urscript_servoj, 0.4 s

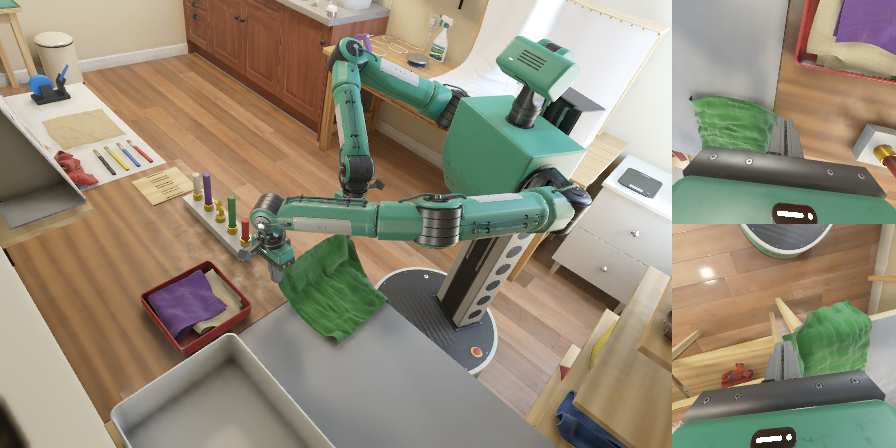R joints 111 20 -120 109 103 -53 -122, 514 -11 887, 2 17 -99, -38 91 15, 2. L joints 97 4 -119 42 114 -85 57, 767 99 887, -10 11 -99, 39 -91 -14, 2. Torso joints 573. Base. Camera 983 761 1727, -35 -65 -67, -92 36 14
servoj([1.9324, 0.3462, -2.0970, 1.8990, 1.7930, -0.9268, -2.1252]) # right
rq_move(251) # right
servoj([1.6910, 0.0718, -2.0698, 0.7340, 1.9847, -1.4826, 0.9953]) # left
rq_move(251) # left
set_torso([0.573])
set_base([0.000, 0.000, 0.0000])

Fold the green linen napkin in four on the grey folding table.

servoj([2.0067, 0.1635, -2.1061, 1.8824, 1.7887, -1.0121, -1.9765]) # right
rq_move(255) # right
servoj([1.7701, 0.3053, -2.0563, 1.0600, 2.0063, -1.3072, 1.0508]) # left
rq_move(255) # left
set_base([0.000, 0.000, -0.0003])
